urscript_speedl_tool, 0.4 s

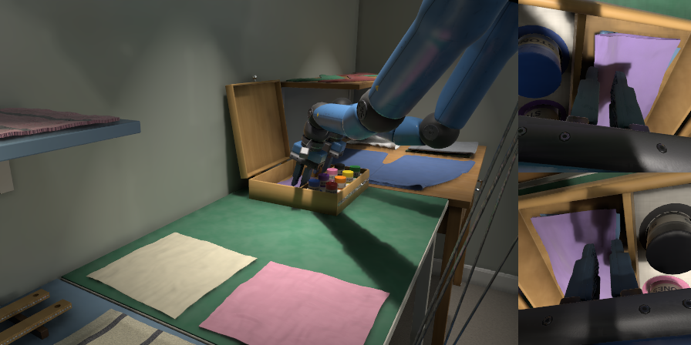R 206 374 1320, -25 96 15, 82 29 -50, 17. L 120 372 1180, -25 95 16, -82 -30 49, 17. Base. Camera 426, 0 27 96, 100 1 0

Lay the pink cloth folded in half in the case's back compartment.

speedl(in_tool([-0.003, -0.012, -0.052, 0.00, 0.00, 0.01]), a=5) # right
rq_move(181) # right
speedl(in_tool([0.003, 0.013, -0.053, 0.00, 0.00, 0.00]), a=5) # left
rq_move(187) # left
set_base([0.000, 0.000, 0.000])
